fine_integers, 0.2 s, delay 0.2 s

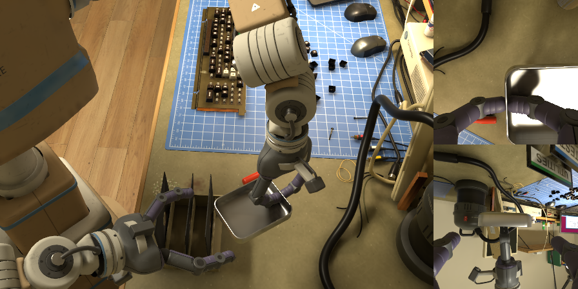R 466 162 239, 17 90 -39, -98 19 0, 109, tips 0 -63 146, 0 62 147. L 498 303 199, 9 -2 -100, -19 -98 0, 0, tips 0 8 129, 0 -6 130. Camera 728 -41 868, -46 40 -79, 66 75 0
46587,16207,23874,-13286,16110,8824,10865,0,-6278,14620,0,6247,14673,49755,30273,19876,31137,-2932,1474,0,0,841,12949,0,-585,13005

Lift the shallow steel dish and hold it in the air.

47576,21104,22041,-13288,16109,8823,9965,0,-5559,14671,0,5445,14771,49771,30303,19866,31122,-2916,1470,18,0,-612,11902,0,1633,11347
